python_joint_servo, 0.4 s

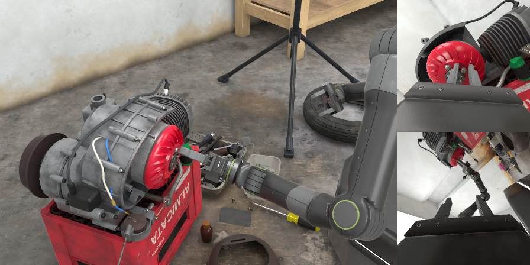R joints 26 3 37 102 -105 -165, 457 -36 315, -21 95 23, -67 3 -74, 58. L joints -21 36 98 -94 -38 85, 434 551 412, 85 49 19, 47 -55 -69, 23. Torso joints 229. Camera -332 1044 1117, 67 -47 -58, -60 -80 -4
right.servo_j([0.446, 0.055, 0.649, 1.782, -1.834, -2.884])
right.gripper.move(0.058)
left.servo_j([-0.359, 0.620, 1.704, -1.647, -0.668, 1.487])
left.gripper.move(0.023)
torso.move(0.229)

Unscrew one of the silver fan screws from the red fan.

left.servo_j([-0.348, 0.604, 1.681, -1.690, -0.660, 0.707])
left.gripper.move(0.019)
